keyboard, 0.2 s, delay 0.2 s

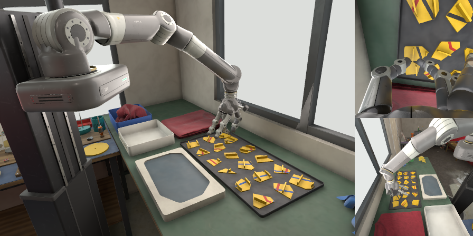R 235 494 1045, 0 100 0, -84 0 -54, 14, tips 0 -20 176, 30 125 157, 0 18 178, -30 119 162. Base. Camera 560, -3 36 93, 100 8 0

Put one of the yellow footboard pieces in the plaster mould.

> f13 x1
